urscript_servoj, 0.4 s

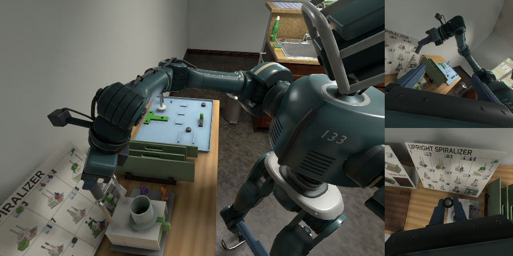R joints 102 20 -80 74 68 -96 -113, 617 -124 349, 49 -16 -86, -29 -96 1, 21. L joints 56 32 -14 88 -59 86 -19, 483 135 423, -7 -99 -10, -91 2 42, 110. Torso joints 459. Base. Camera 537 190 715, -35 -66 -66, -89 46 1
servoj([1.7860, 0.3572, -1.3999, 1.2997, 1.1902, -1.6794, -1.9799]) # right
rq_move(207) # right
servoj([0.9729, 0.5506, -0.2438, 1.5392, -1.0232, 1.4998, -0.3245]) # left
rq_move(0) # left
set_torso([0.459])
set_base([0.000, 0.000, 0.0000])

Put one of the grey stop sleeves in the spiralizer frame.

servoj([1.7607, 0.3571, -1.4044, 1.3091, 1.1744, -1.6579, -1.9663]) # right
rq_move(252) # right
set_base([0.000, 0.000, 0.0001])
